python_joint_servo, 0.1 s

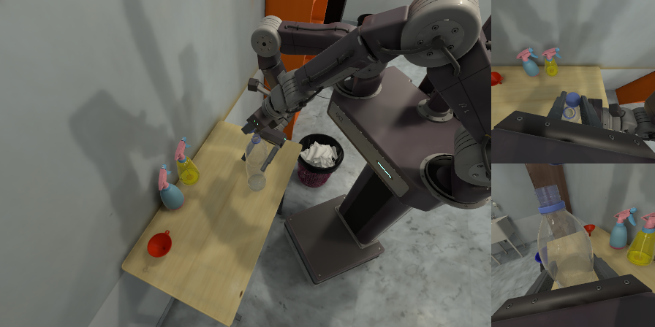R joints 41 83 125 115 76 -28, 411 -189 193, 76 50 -41, 55 -84 0, 73. L joints -45 37 102 46 12 121, 409 -216 360, 27 -49 -83, -87 -49 0, 31. Torso joints 827. Camera 591 297 943, -17 -54 -82, -93 36 -5
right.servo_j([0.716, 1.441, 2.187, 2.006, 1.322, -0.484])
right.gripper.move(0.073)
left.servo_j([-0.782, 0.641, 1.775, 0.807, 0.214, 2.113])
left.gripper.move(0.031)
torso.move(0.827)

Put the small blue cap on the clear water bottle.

right.servo_j([0.718, 1.441, 2.187, 2.005, 1.322, -0.483])
right.gripper.move(0.070)
left.servo_j([-0.783, 0.647, 1.779, 0.843, 0.206, 2.076])
left.gripper.move(0.000)
